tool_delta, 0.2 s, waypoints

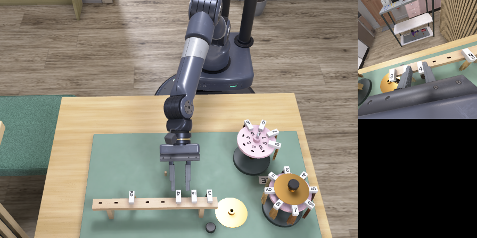R 4 1014 520, 2 56 -83, -100 0 -2, 30. Base. Camera 1144, 0 80 60, 100 0 0

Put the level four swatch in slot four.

R500502507499500499495 B500500500
